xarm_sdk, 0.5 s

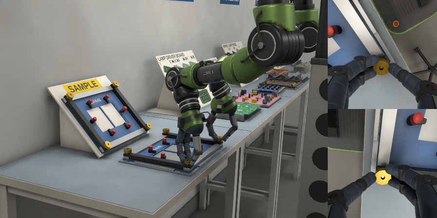R 254 -118 39, 7 1 -100, 97 22 7, 14, tips 0 -18 145, 12 13 146, -12 15 147. L 251 160 39, 5 -5 -100, -80 60 -7, 15, tips 0 17 145, 12 -14 147, -12 -15 146. Base. Camera -227 1308 468, 43 -88 -22, -89 -45 3
right.set_servo_cartesian([253.6, -118.0, 39.4, 176.0, 0.5, 102.5])
right.set_gripper_position(96)
right.move_thumb(0.0, -17.5, 144.6)
right.move_index(11.5, 12.8, 145.8)
right.move_middle(-11.5, 14.9, 147.0)
left.set_servo_cartesian([251.2, 160.4, 39.4, -176.2, -0.6, -126.7])
left.set_gripper_position(100)
left.move_thumb(0.0, 17.1, 145.0)
left.move_index(11.5, -14.1, 146.6)
left.move_middle(-11.5, -15.5, 146.3)
base.move(0.0, 0.0, 0.0)

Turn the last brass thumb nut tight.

right.set_servo_cartesian([254.6, -118.4, 39.9, 179.7, -0.1, 29.4])
right.set_gripper_position(2)
right.move_thumb(0.0, -4.5, 139.5)
right.move_index(11.5, 2.7, 141.7)
right.move_middle(-11.5, -0.7, 140.5)
left.set_servo_cartesian([253.4, 161.5, 39.9, -179.4, -0.1, -199.7])
left.set_gripper_position(0)
left.move_thumb(0.0, 3.1, 140.0)
left.move_index(11.5, -1.1, 141.6)
left.move_middle(-11.5, -2.5, 142.3)
base.move(0.1, 0.0, 0.0)
